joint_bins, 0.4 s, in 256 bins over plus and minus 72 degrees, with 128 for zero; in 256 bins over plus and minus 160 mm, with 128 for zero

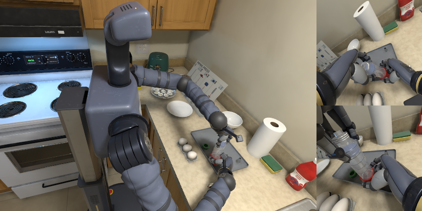R joints 24 33 -42 90 80 -33 23, 544 -51 960, -12 82 -56, 99 15 0, 31, tips 16 15 125, 16 77 125, 6 45 63, -10 43 56, -22 42 51. L joints 78 5 -88 90 43 -102 105, 541 -48 1070, 0 0 -100, -92 -40 0, 39, tips 15 -21 124, 23 -74 125, 6 -75 125, -9 -40 63, -21 -39 57. Torso joints 830. Base. Camera 50 -524 1719, 21 77 -61, 98 -20 9

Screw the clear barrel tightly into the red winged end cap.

128 128 128 128 128 128 128 42 128 129 127 128 127 128 128 128 128 128 128 128 128 128 128 129 137 127 137 127 144 108 61 128 124 126 128 130 128 128 129 128 128 128 125 128 127 125 128 128 128 128
